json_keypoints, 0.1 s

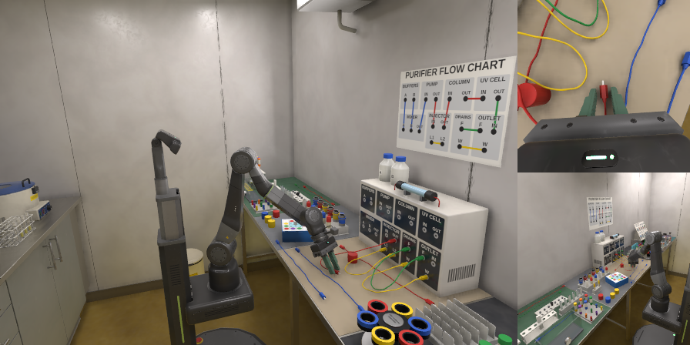R 456 -321 16, 23 -44 -87, -88 -47 0, 24. Base. Camera -112 -1289 683, 26 94 -23, 96 -28 -4
{"arm": {"points": [427.9, -268.2, 119.8, 475.0, -310.9, 15.7, 436.3, -331.3, 15.8]}, "base": [0.0, 0.0, 0.000]}

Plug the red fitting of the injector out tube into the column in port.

{"arm": {"points": [427.7, -268.0, 119.9, 464.5, -316.3, 15.9, 446.8, -325.7, 15.9]}, "base": [-0.1, 0.0, 0.000]}
